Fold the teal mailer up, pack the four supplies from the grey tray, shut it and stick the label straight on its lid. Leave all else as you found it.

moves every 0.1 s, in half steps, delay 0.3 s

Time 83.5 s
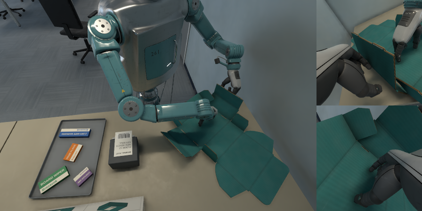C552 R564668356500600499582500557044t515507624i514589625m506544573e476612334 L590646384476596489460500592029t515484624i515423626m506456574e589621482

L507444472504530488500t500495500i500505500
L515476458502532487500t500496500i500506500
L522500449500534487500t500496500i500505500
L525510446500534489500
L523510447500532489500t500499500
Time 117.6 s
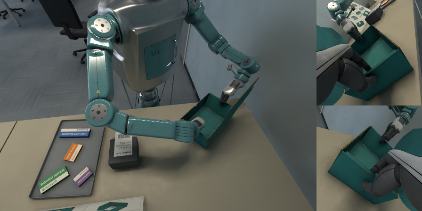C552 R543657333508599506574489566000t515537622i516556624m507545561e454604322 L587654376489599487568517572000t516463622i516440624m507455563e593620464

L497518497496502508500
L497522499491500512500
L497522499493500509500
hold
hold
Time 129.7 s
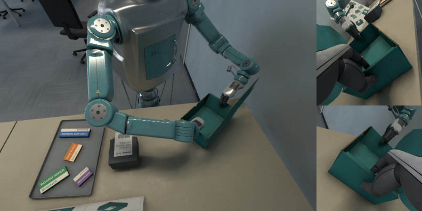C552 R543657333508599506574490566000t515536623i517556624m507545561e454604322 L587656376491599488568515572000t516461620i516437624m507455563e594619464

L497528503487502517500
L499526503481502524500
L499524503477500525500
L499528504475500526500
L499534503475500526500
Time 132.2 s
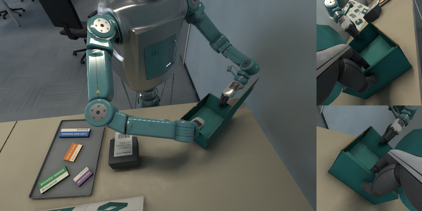C552 R543657333508599506574490566000t515536623i517556624m507545561e454604322 L587656376491599489568514572000t516461621i516437624m507455563e595618464

L502510499493502511500
L503504501488502515500t504472487
L503502503482500519500
L503502503478500523500
Rt502510497 L503500501477500523500
L503500501480500520500
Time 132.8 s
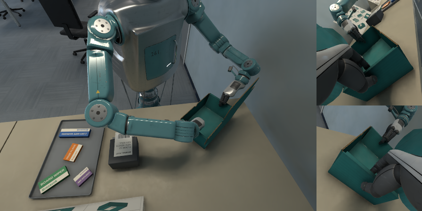C552 R543657333508599506574490566000t515536623i517556624m507545561e454604322 L587655376485597484568522570001t516462621i516438624m507455563e594619465

L502500499486500514500
hold
hold
hold
hold
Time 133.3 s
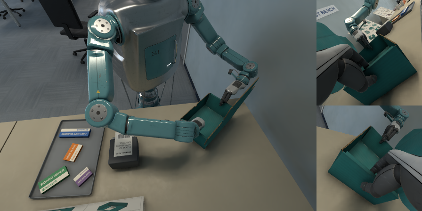C552 R543657333508599506574490566000t516536623i517556624m507545561e454604322 L588655376470590469563544565000t516461621i516438625m507455563e590623468

hold
hold
hold
Rt501508498i501493497
hold
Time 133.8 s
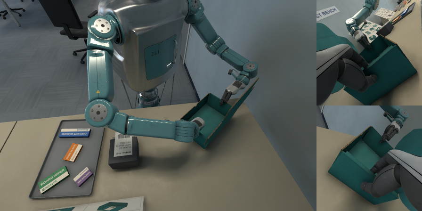C552 R543657333508599506574490566000t516536623i517556624m507545561e454604322 L588655376469590468562544564000t516460621i517441624m507455563e590623468

L497502497505500496500
Rt501509497i501494498 L497504497514500486500
Rt501510497 L496506495519500482500
Ri501495498 L496510495522500479500
L496514495522500479500
L496518495521500482500
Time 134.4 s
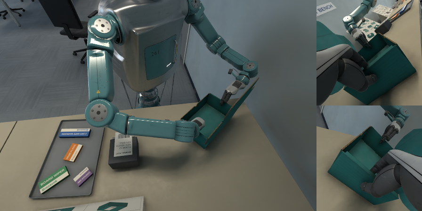C552 R543657333508599506574490566000t516536623i517555623m507545561e454604322 L588655376474593473564538567000t516459621i517442624m507455563e591622468

L496522495518500485500
L497526497517500488500i505527485
L497526499512500491500
hold
hold
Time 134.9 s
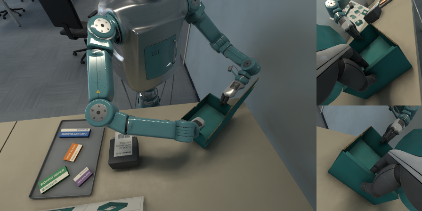C552 R543657333508599506574490566000t516536623i517556623m507545561e454604322 L587656376491599490569513571000t517460621i517443623m507455563e595618464

R500516500507500495500t501508498i500496499 L503528501495502508500t502478490i504522489
R499516498512500491500t500503499i500498499m500500501 L503528503487502516500t501491497i502509497
R499512498508500493500t500499500i500501500 L503524503490500512500t500501500i500499500
R500508500t500499500 L500520500
R500502500t500499500i500502500 L499506498t500502500i499499500
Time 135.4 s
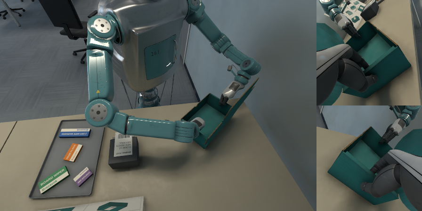C552 R543657333510599508574487566000t516536623i517556623m507546561e453605322 L587656376493599492569510571000t517461621i517443623m507455563e595617463

R500496500503500501500t500501500i500501500 L500500500i500501500
R500482500t500498500i500503500 L502486499502500499500t500503500i500498500
R500466500499500503500t500490500i499511501m500498503 L500468500502500499500t499514501i499488501m500501505
R497442499496502506500t500485501i499516502m500497505e498464482 L501442502505498496500t499521502i499481501m500501504
R492428496495504508500t500495501i499506502m500499508 L504428505507496495500t499510503i499491502m500502508
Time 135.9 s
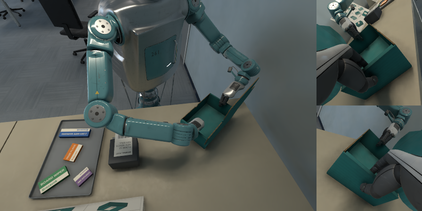C552 R543657333513599511574483566003t515533623i517557623m507546562e452606323 L587657376488599488569517571001t517464622i516440623m507455562e594619465

R478434487495514508500t500495501i499506501m499500508 L513434519508486493500t499507502i499493501m499501507
R462452478493526511500t500493500i499508500m499500506 L524452536510474492500t500507501i500492501
R443474467493538511500t500486500i500515500m500500502 L531474555512464493500t500513500i500486500m500499503
R431492461493542511500t500501500i500500499m500500502 L538490569511458494500t500501500i500499500m500499502
R421500459496540508500t500499500i500501500 L536496581509458495500t500502500i500499500
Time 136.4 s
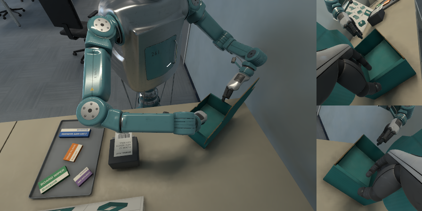C552 R541642332508599506578490562018t515523624i516569626m507543570e449597318 L589642378493599492566510575023t515480624i515426625m507457570e599613465

R415500459498534505500t500496500i500504500 L528498588506462498500t500505500i500496500m500500501
R408502459499528504500t500487500i500513500 L522498594502466499500t500513500i500487500
R411500460501524502500m500500501 L518498596500470500500t500513500
R429500468500518500500 L513498576500478500500
R449500478500512500500 L508498552503484501500e497420561
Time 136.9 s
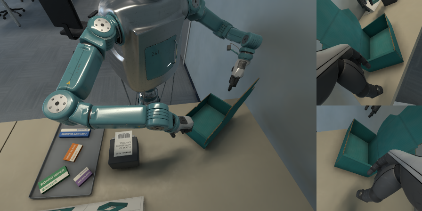C552 R521639321501600500595499532030t515516625i515578625m506543574e428590319 L598638397500600499535501594036t515488625i515417626m506456574e601605488

R462502482500510500500 L509500542503488501500e503404544
R463502481501510502500 L506500540500488500500e510366528
R459500481501510502500 L503500544500488500500e511320500
R447500477500512500500 L505498556500486500500e498312484
R434502471500516500500 L515496571500478500500e476348487
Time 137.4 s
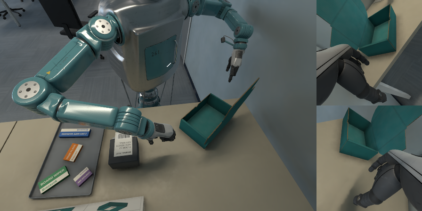C552 R503638314500600500599500516047t515504625i515589625m506543574e411583324 L602638416500600500515500599054t515501625i515406625m506456574e599583510

R422502467500520500500 L517496581500474500500
R414500463500522500500 L517496587500474500500
R406500460500522500500 L514496578500478500500
R404500458500522500500 L510498558500484500500
R406500458501524502500 L506500534503490501500
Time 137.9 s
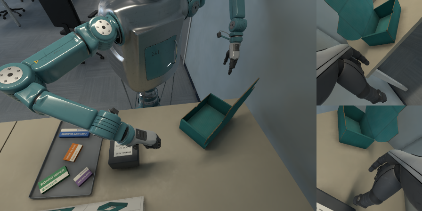C552 R488638307500600500600500502047t515504625i515589625m506543574e399574330 L604637432500600500498500600054t515501625i515406625m506456574e596542510

R408500457501524502500e471468536 L501502515
R406500458500524500500e474476535
R406500458500524500500e479476531
R406500460499524503500
R406500460499522503500
